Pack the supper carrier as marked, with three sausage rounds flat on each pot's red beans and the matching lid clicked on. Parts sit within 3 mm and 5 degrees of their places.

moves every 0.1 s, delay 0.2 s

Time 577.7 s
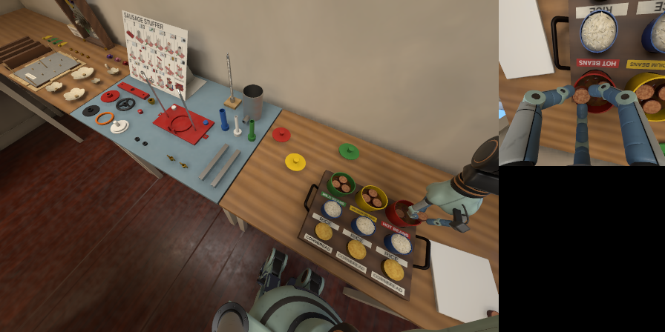C561 R631627281511597480452523585025t500479646i518510646m483510646e573515245

R500508500
hold
hold
Ri493497497m505496497
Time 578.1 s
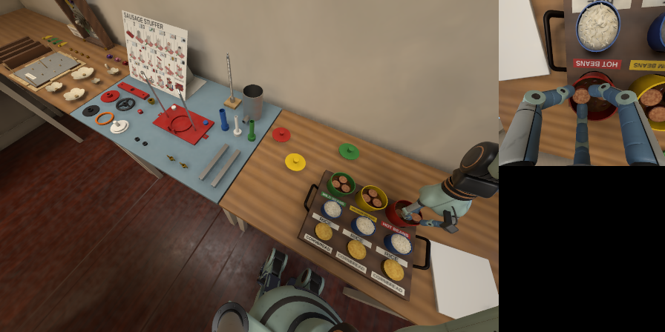C561 R630632281511597480452523585025t500479646i518510646m483510646e575516247

hold
Rt500504499i495498498m504497499
Rt500501500i499499500m502499500
Rt500499500i501500500m500501500
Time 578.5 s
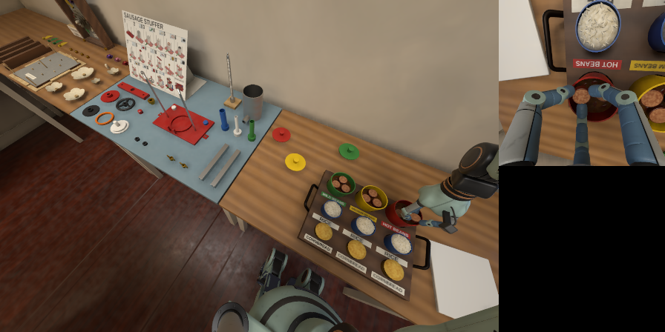C561 R630632281511597480452523585025t500479646i518510646m482510645e575516247

Rt500497500i503501500m498502500
Rt500495500i504502500m496503500
hold
Ri503502500
